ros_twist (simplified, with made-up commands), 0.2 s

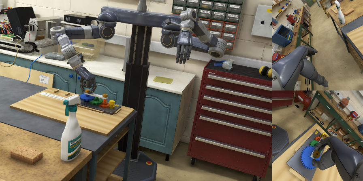R 432 -208 98, 0 0 -100, 7 100 0, 33, tips 15 23 125, 24 70 125, 7 71 125, -10 40 66, -22 39 60. L 447 276 360, 0 0 -100, -100 0 0, 96, tips 15 12 123, 21 -106 124, 4 -106 125, -13 -107 122, -28 -104 102. Base. Camera 2034 261 724, -93 -11 -34, -16 98 11

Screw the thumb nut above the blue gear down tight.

right_twist: {linear: {x: 0.001, y: 0.003, z: 0.003}, angular: {x: -0.02, y: -0.01, z: 2.02}}
right_gripper: {position: 0.033}
right_thumb: {thumb_x: 0.000, thumb_y: 0.000, thumb_z: 0.000}
right_index: {index_x: 0.000, index_y: 0.000, index_z: 0.000}
right_middle: {middle_x: 0.000, middle_y: 0.000, middle_z: 0.000}
right_ring: {ring_x: 0.000, ring_y: 0.000, ring_z: 0.000}
right_little: {little_x: 0.000, little_y: 0.000, little_z: 0.000}
left_twist: {linear: {x: 0.001, y: 0.002, z: -0.001}, angular: {x: 0.00, y: 0.00, z: 0.00}}
left_gripper: {position: 0.096}
left_thumb: {thumb_x: 0.000, thumb_y: 0.000, thumb_z: 0.000}
left_index: {index_x: 0.000, index_y: 0.000, index_z: 0.000}
left_middle: {middle_x: 0.000, middle_y: 0.000, middle_z: 0.000}
left_ring: {ring_x: 0.000, ring_y: 0.000, ring_z: 0.000}
left_little: {little_x: 0.000, little_y: 0.000, little_z: 0.000}
cmd_vel: {linear: {x: 0.000, y: 0.000}, angular: {z: 0.00}}
